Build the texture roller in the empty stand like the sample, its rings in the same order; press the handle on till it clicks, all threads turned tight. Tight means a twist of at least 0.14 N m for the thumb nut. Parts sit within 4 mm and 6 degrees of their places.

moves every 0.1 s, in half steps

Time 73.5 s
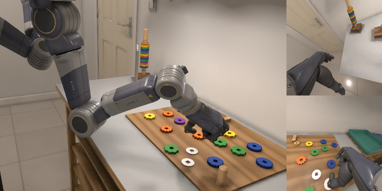C522 R548599422506592537599500483032t515515608i516579608m506544574r490540566l478539559e460592430 L396565567500600500459500409096t515512623i521394624m504394625r487393622l472396602e408558488

R462566494504510498500
R465560496504510498500
R470548496503508499500
R477536496502506501500
R483528497
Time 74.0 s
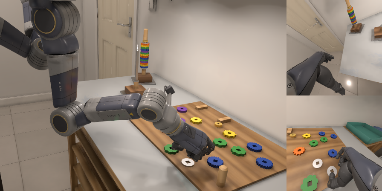C522 R540613421510591539597500476032t515515608i516579608m506544574r490540566l478539559e445595435 L396565567500600500459500409096t515512623i521394624m504394625r487393622l472396602e408558488

R488518497501502498500
R492510498501502498500
hold
R497500501
hold
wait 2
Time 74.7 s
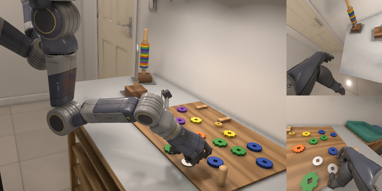C522 R539616420511591539597500475032t515515608i516579608m506544574r490540566l478539559e442595436 L396565567500600500459500409096t515512623i521394624m504394625r487393622l472396602e408558488

R498512499502500501500
R499524502
R499528502
R498526499i500499500
R497518498t500503500i500496499m500500499r500500499l501500499
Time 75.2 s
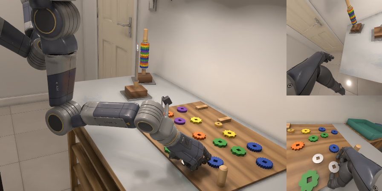C522 R539621421510591540597500475032t515515608i516579608m506544574r490540566l478539559e441595436 L396565567500600500459500409096t515512623i521394624m504394625r487393622l472396602e408558488

R498510499t501500500i500499500m500500501r499500500l501500500
R498504499t501503499i500498499m500500499r500500499
Rt501501499i500501500m500500501r500500501l500500501
Rr500500501
Rt500506499i500495500r499500500
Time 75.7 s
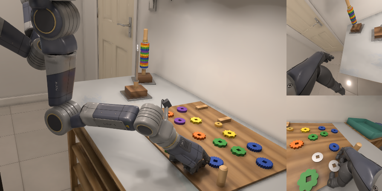C522 R539623421510591540597500475029t516517607i516577607m506544574r490540566l479539560e440595436 L396565567500600500459500409096t515512623i521394624m504394625r487393622l472396602e408558488

Rt500505500i500495501r500500499
Rt500504500i500495500
Rt501502500i501495500
Ri501495500
Rt500498500i500499500
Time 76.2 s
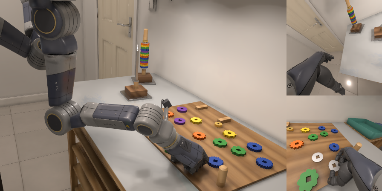C522 R539623421510591540597500475021t517522607i517571608m506544575r490540566l479539560e440595436 L396565567500600500459500409096t515512623i521394624m504394625r487393622l472396602e408558488

Rt499501499i500498499m500500498r500500499l500500498
Rt499502499m500500497r500500497
R498488499t500505499i501496499m500500497l501500497
R497468501m500500497r500500497
R495444509500498500500i501495499m500500497r500500497l501500498
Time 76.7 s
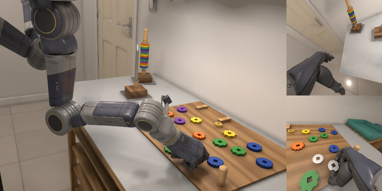C522 R539618421510591540597500475020t517522606i517570608m506544571r490540562l479539557e441595436 L396565567500600500459500409096t515512623i521394624m504394625r487393622l472396602e408558488

R490422524499494502500t500502499i500497499m500500497r500500497l500500498
R483420548500486500500i500497499m500500497r500501498
R477434570500478500500t500502500i500497500l500501499
R473446584500474500500t500502500i500497500l500501499
R473456589502474501500t501502501i500498501m500500507r500499506l500499505
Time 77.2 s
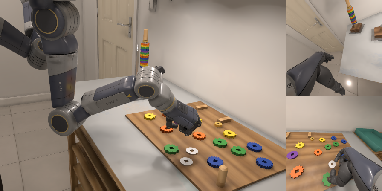C522 R535601436504591540599500490014t517525606i518565607m506544567r490541560l479540554e443595435 L396565567500600500459500409096t515512623i521394624m504394625r487393622l472396602e408558488

R482474554502484501500t501504501i501496501
Rt501504500i501495500
Rt500504500i500495500
R498498499500500500500t500504500i500495500
Ri500495500
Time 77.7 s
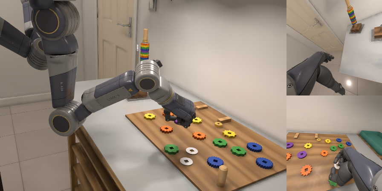C522 R532598443501591541600501497005t517531607i518558608m506544574r490540566l479539560e443595435 L396565567500600500459500409096t515512623i521394624m504394625r487393622l472396602e408558488

Rt500503500i501495500
Rt500503500i501495500
Rt500504500i501495500
Rt500504500
R504496498t500495500i498511500
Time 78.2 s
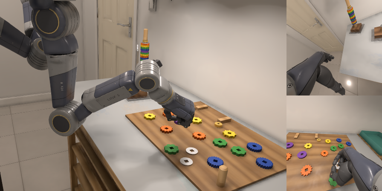C522 R532598443501591541600501497000t517536607i520552608m506544574r490540566l479539560e443595435 L396565567500600500459500409096t515512623i521394624m504394625r487393622l472396602e408558488

R519488500t499486499i497521499
R537478501498498499500t497481502i496525500
R553470501496496500500t498486502i498516500
R562466502496496500500t499492501
R559466503496498500500
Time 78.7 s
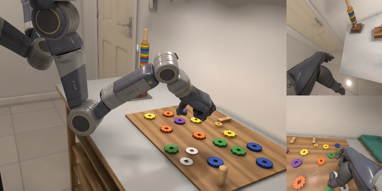C522 R546592444500592538600501499030t515516608i516579608m506544574r490540566l479539560e458593433 L396565567500600500459500409096t515512623i521394624m504394625r487393622l472396602e408558488

R548470501497498498500
R536476498
R526484499498500499500
R516488500
R507492500
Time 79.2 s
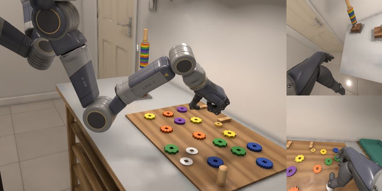C522 R555587444500593536600501500031t515515608i516579608m506544574r490540566l479539560e470589432 L396565567500600500459500409096t515512623i521394624m504394625r487393622l472396602e408558488

hold
hold
hold
hold
R498498499
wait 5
R488512488500496500500
R480530474500490500500
R471548459503486499500
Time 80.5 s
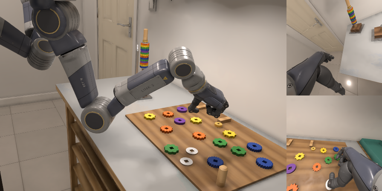C522 R553590441498593536600500504031t515515608i516579608m506544574r490540566l479539560e468589432 L396565567500600500459500409096t515512623i521394624m504394625r487393622l472396602e408558488

R463560450503484499500
R458566445503482499500
R458566445504482500500
R463560452504484500500
R468550460502486501500
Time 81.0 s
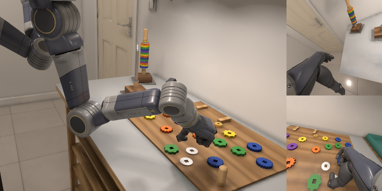C522 R543606429493592539598500518031t515515608i516579608m506544574r490540566l479539560e458592430 L396565567500600500459500409096t515512623i521394624m504394625r487393622l472396602e408558488

R476538467500488500500
R482528475500492500500
R486518485502494501500
R490510489
hold
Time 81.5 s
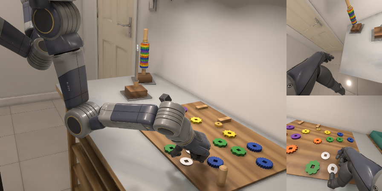C522 R538615422489591539596500527031t515515608i516579608m506544574r490540566l479539560e457593430 L396565567500600500459500409096t515512623i521394624m504394625r487393622l472396602e408558488

hold
hold
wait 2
R499512502
R501526503
R499530502
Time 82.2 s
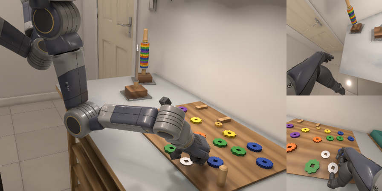C522 R538618422489591539596500527031t515515608i516579608m506544574r490540566l479539560e457593430 L396565567500600500459500409096t515512623i521394624m504394625r487393622l472396602e408558488

R497524501
R497518501t500502500i500497500m500500499r500501499l500500499
R498510499t500501499i500499499m500499500r499500500l500501500
R498504499t500502500i500498500
Rt500500499i500500499m500500501r500500501
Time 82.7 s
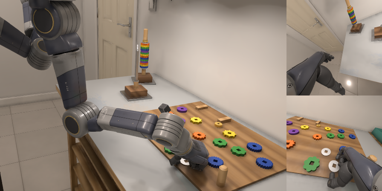C522 R538623422489591539596500527029t516516607i516577608m506543574r490540566l478540560e456593430 L396565567500600500459500409096t515512623i521394624m504394625r487393622l472396602e408558488

hold
Rt501505499i501495500l500499500
hold
Rt500505500
Rt500503500i500495500
Ri500495500
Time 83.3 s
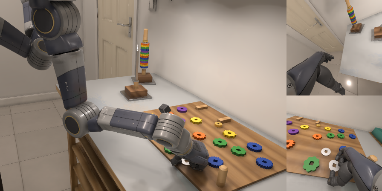C522 R538623422489591539596500527022t517521606i517571608m506544575r490540566l478539560e456593430 L396565567500600500459500409096t515512623i521394624m504394625r487393622l472396602e408558488

Rt500499500i500499500
Rt499500499i500499499m500500499r500500499
Rt500502499i501497498m500500497r500500497l501501498
R497488498
R497468501t500504499i500496499m500500497r500500497l501501497
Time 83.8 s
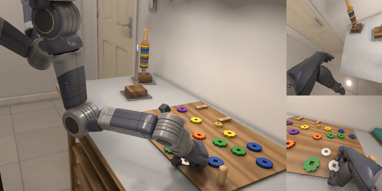C522 R538622422489591539596500527020t517521606i517570607m506544572r490540564l479539558e456593430 L396565567500600500459500409096t515512623i521394624m504394625r487393622l472396602e408558488

R495444509t500504499i500495499m500500497r500500497
R490422524t500502500i500497500m500500497r500500497l500500498
R484420546500498500500m500500497r500501498l500500498
R477434570t500502500i500497500m500500497r500501498l500501498
R473446584500498500500t500503499i500496499l500501498
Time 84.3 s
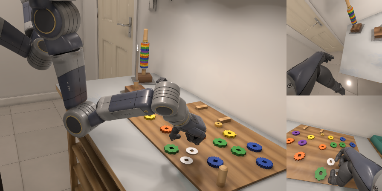C522 R535604432489592539596500527016t517524606i517566607m506544568r490541560l479540555e455593432 L396565567500600500459500409096t515512623i521394624m504394625r487393622l472396602e408558488

R476462572t501504500i501496501m500500507r500499506l500499505
R487484534t501504501i501496501
Rt500504501i500496501
R499498497t500504500i500495500
Rt500504500i500495500
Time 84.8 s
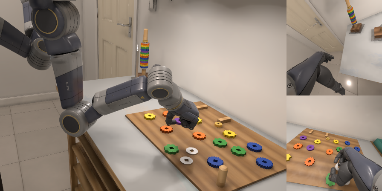C522 R532600442489592539596500528006t517530607i518560608m506544574r490540566l479539559e452594433 L396565567500600500459500409096t515512623i521394624m504394625r487393622l472396602e408558488

Rt500503500i501495500
Rt500503500i501495500
Rt500503500i501495500
Rt500504500i500496500
R500496500t500498500i498508500
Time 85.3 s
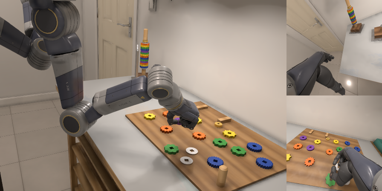C522 R532600442489592539596500528000t517535607i519552608m506544574r490540566l479539559e452594433 L396565567500600500459500409096t515512623i521394624m504394625r487393622l472396602e408558488

R513488501498506499500t500489501i498518500
R531480500498514499500t499481501i498521499
R547470500498520499500t498485502i498518500
R558462500496524500500t498490500
R560462501496524500500
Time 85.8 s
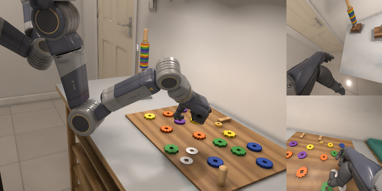C522 R543594442494592538599500514029t516517608i516578608m506544574r490540566l479539559e461592433 L396565567500600500459500409096t515512623i521394624m504394625r487393622l472396602e408558488

R551466500497522498500
R538472502498516499500
R528478500498512499500
R519486500498508499500
R510492499498506499500
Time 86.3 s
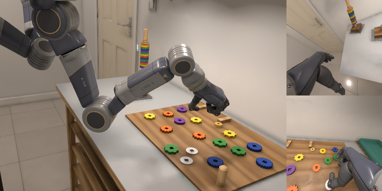C522 R554587442500593536600500500031t515515608i516579608m506544574r490540566l479539559e470589433 L396565567500600500459500409096t515512623i521394624m504394625r487393622l472396602e408558488

hold
R498496499
hold
hold
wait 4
R488514488503496499500
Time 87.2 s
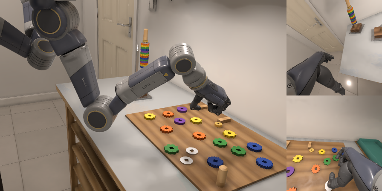C522 R554587442500593536600500499031t515515608i516579608m506544574r490540566l479539559e470588433 L396565567500600500459500409096t515512623i521394624m504394625r487393622l472396602e408558488

R479530476503494499500
R471548466503492499500
R465560458503488499500
R459568452504486500500
R459568452504486500500
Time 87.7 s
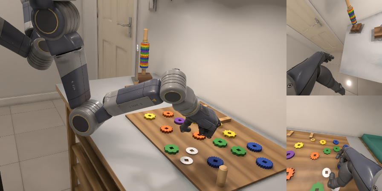C522 R545603431496592539600500509031t515515608i516579608m506544574r490540566l479539559e460592432 L396565567500600500459500409096t515512623i521394624m504394625r487393622l472396602e408558488

R466558456504488500500
R470548464502490501500
R474538473502492501500
R482528480502494501500
R488518486
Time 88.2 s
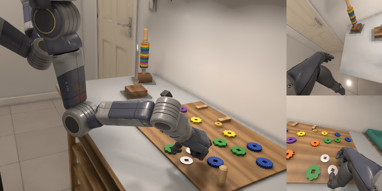C522 R539615423493591541598500517031t515515608i516579608m506544574r490540566l479539559e455593432 L396565567500600500459500409096t515512623i521394624m504394625r487393622l472396602e408558488

R492510490500498500500
hold
hold
hold
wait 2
R499514502492500498500
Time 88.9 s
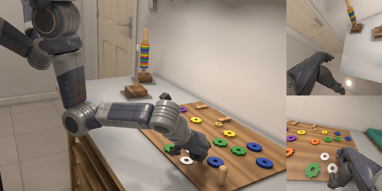C522 R539616423493591540598500518031t515515608i516579608m506544574r490540566l479539559e455593432 L396565567500600500459500409096t515512623i521394624m504394625r487393622l472396602e408558488

R500530504486500496500
R500530504
R499526502i500499500
R498518499t500503500i500497499m500500499r500500499l500500499
R498512499t501500500i499500500m500500499r499500500l501500500
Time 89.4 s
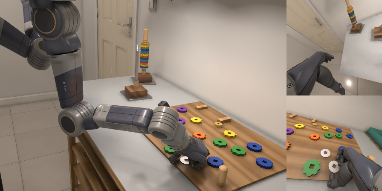C522 R539623423494594535598500518030t516515607i516577608m506544574r490540566l478539559e452594433 L396565567500600500459500409096t515512623i521394624m504394625r487393622l472396602e408558488

Rt500503500i500498500
Rt500501500i500500499m500500501r500500501l500500501
Rt500504499i501496499
Rt500505499i501495500
Rt500506500
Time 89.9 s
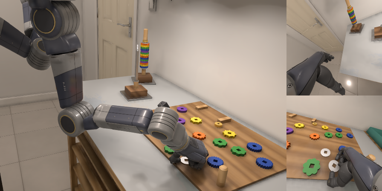C522 R539623423493594535598500518025t517518606i517573607m506544575r490540566l478539560e452594433 L396565567500600500459500409096t515512623i521394624m504394625r487393622l472396602e408558488

Ri500495500
Ri500495500
Ri500495500
Rt499501500i500500501
R500504500t499502499i500499499m500500499r500500499l500500499
Rt499504499i500497498m500500497r500500497l501500497
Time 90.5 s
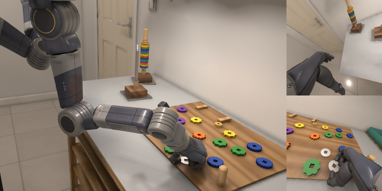C522 R539623423493594535598500518022t518520606i517569607m506544574r490540566l478539559e452594433 L396565567500600500459500409096t515512623i521394624m504394625r487393622l472396602e408558488

hold
R500492500t499504499i501496499m500500497r500500497l501500497
R499472502t499504499i501495499m500500497r500500497
R497444510m500500497r500500497l500500498
R491422523500498500500t499501499i500495499m500500497r500500497l500500498
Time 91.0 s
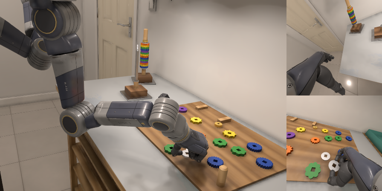C522 R539615425494594535598500518020t517521607i517570608m506544569r490540561l479539555e452594433 L396565567500600500459500409096t515512623i521394624m504394625r487393622l472396602e408558488

R482420545500496500500i500496498m500500497r500501498l500501498
R475432569500494500500i501495498
R471446583502492501500t500502499r499502499l500501499
R470454589503492499500t500503499i501494498m500500499
R469458591503492499500t500504499m500501498r500501498l500501499
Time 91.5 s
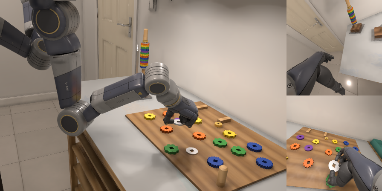C522 R532599446492594534597500524021t517521607i517570608m506544566r490541559l478541553e450594435 L396565567500600500459500409096t515512623i521394624m504394625r487393622l472396602e408558488

R469458591502492501500t500504498m500501498r500501498l500501498
R469456591502494501500i501493497m500501498r500501498
R469458591502494501500m500500498
R469458591502492501500r500501499
R469456591503492499500e523496500
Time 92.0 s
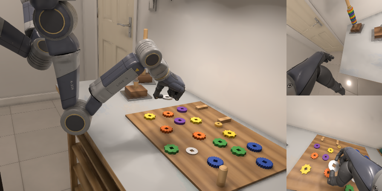C522 R524588469489593534595500530021t518521607i517570608m506545563r490543557l478542551e450594436 L396565567500600500459500409096t515512623i521394624m504394625r487393622l472396602e408558488

R469456591503492499500
R470458589502492501500
R469458591502492501500
R469458591503492499500
R468458593502492501500
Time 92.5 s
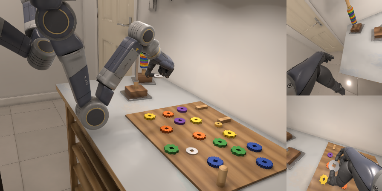C522 R516576498486593535593500538021t518521607i517570608m506545563r490543556l478542551e461592440 L396565567500600500459500409096t515512623i521394624m504394625r487393622l472396602e408558488

R469456591502494501500
R469456591502494501500
R469458591503492499500
R467458590503492499500t499503498i501494498
R467456590502492501500t499501499i501496499m500500501
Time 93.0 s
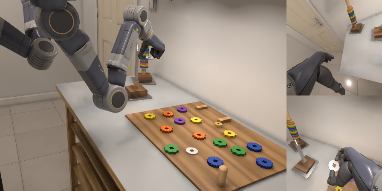C522 R507564524483592535590500544021t518521607i517570608m506545563r490543556l478542551e474584454 L396565567500600500459500409096t515512623i521394624m504394625r487393622l472396602e408558488

R469458591502492501500m500500502r500499501l501499501
R469462591503494499500m500499503r500499502l501499502
R468468593503494499500r500499502e517460554
R467478594502492501500e511460551
R470486589502492501500m500500501r500500501l500500501
